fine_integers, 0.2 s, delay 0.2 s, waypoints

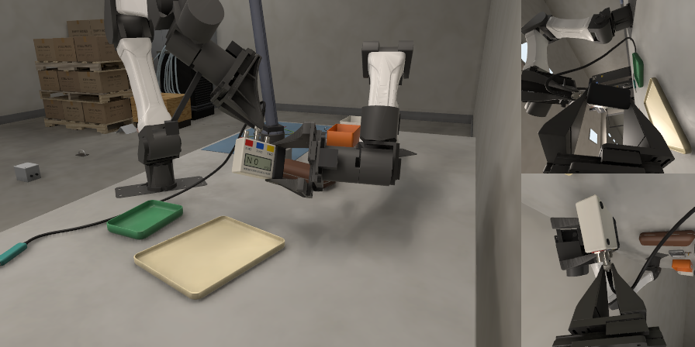R 296 -155 176, 22 76 -61, -92 -4 -38, 13. L 314 -129 106, -56 -83 3, 37 -28 -89, 60. Camera 937 -391 319, -88 34 -32, 36 93 -2
29604,-15478,17617,-17725,14141,4241,1284,31386,-12942,10584,-10900,-18350,21939,5956

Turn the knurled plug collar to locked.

29678,-15616,17531,-17862,13890,4472,797,31389,-12929,10524,-10922,-18355,21992,4940
